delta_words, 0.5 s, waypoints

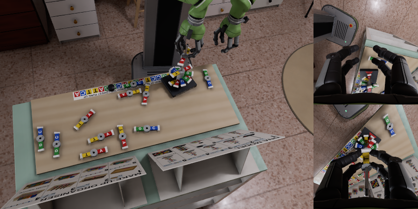R 174 847 741, -5 99 -9, 91 1 -40, 17, tips 18 -15 146, 18 17 146, -18 19 146, -18 -16 147. L 362 931 857, -4 100 -2, 49 0 -87, 33, tips 18 24 146, 18 -24 146, -18 -25 147, -18 24 147. Base. Camera 1063, 5 87 50, 100 -6 0

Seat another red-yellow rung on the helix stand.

R left 1 down 74 tipnear 1 close 15t501514494i499480492m499477490r499522491 L right 0 tipaway 0 open 1t500500500i500499500m500500500r500501500 B500500500
